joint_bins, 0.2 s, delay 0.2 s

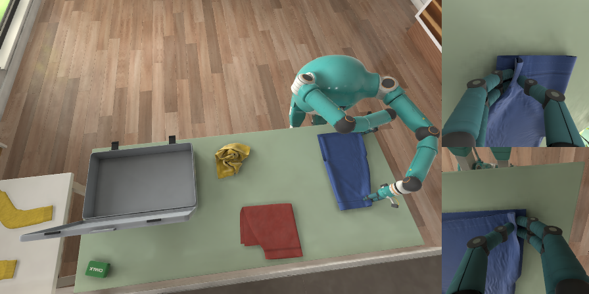R joints 134 5 -83 92 105 -80 15, 256 192 27, -10 -5 -99, -15 99 -4, 2, tips 0 -10 146, 12 9 147, -12 9 146. L joints 112 54 -79 65 -71 67 -49, 682 131 29, 13 -38 -92, 14 -91 39, 5, tips 0 11 145, 12 -10 146, -12 -10 146. Torso joints 341. Base. Camera 953 -679 1269, -42 -1 -91, -3 100 0

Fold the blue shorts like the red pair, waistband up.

128 129 129 129 127 129 128 44 128 126 128 128 130 128 128 129 128 129 129 127 129 127 130 129 48 128 130 128 128 126 128 128 126 128 128 128 128 128
